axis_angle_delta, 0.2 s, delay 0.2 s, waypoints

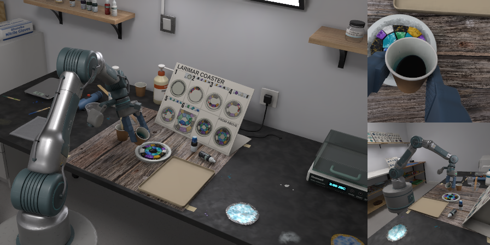R 601 -91 77, -21 -41 -89, -85 52 -3, 52. Base. Camera -878 -606 1034, 85 18 -49, 24 -97 5

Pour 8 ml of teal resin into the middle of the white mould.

position: 3.3 -1.5 -1.3; rotation: 0.86 -0.50 -0.01 6.6; gripper: 5.1
base: 0.0 0.0 0.0
